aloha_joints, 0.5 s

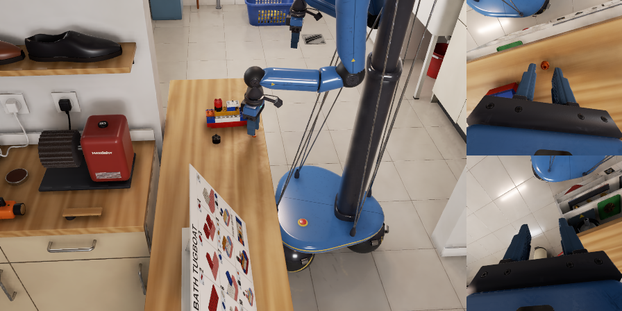R joints 1 -31 141 0 -110 -1, 236 -218 157, 0 0 -100, 0 100 0, 50. L joints 12 -17 110 0 -93 -22, 321 265 34, 0 0 -100, 17 99 0, 30. Torso joints 832. Base. Camera 100 1519 1034, 17 -73 -67, -97 -23 0
[0.206, -0.300, 1.920, 0.003, -1.623, -0.378, 0.32, 0.012, -0.540, 2.462, 0.001, -1.920, -0.016, 0.53, 0.832, 0.000, 0.000, 0.000]

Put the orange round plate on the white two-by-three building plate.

[0.197, -0.300, 1.879, -0.004, -1.578, -0.369, 0.00, 0.012, -0.541, 2.462, 0.001, -1.920, -0.016, 0.53, 0.832, 0.000, 0.000, 0.000]
